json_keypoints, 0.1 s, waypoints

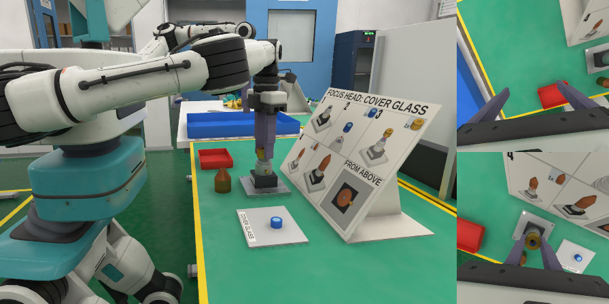R 458 100 907, 0 1 -100, 40 -92 -1, 39. L 425 418 986, 0 0 -100, 0 -100 0, 128. Base. Camera 361 -658 1139, 0 96 -29, 100 0 -1
{"right": {"points": [458.1, 99.2, 1026.9, 446.1, 126.8, 907.2, 469.3, 73.1, 906.7]}, "left": {"points": [425.3, 417.8, 1105.6, 425.3, 343.8, 985.6, 425.3, 491.8, 985.6]}, "base": [0.0, 0.0, 0.000]}

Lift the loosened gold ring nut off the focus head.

{"right": {"points": [457.9, 99.2, 1046.9, 448.8, 120.6, 927.1, 466.6, 79.3, 926.8]}, "left": {"points": [425.1, 418.1, 1106.1, 425.2, 344.1, 986.1, 425.2, 492.1, 986.2]}, "base": [0.1, -0.1, 0.000]}
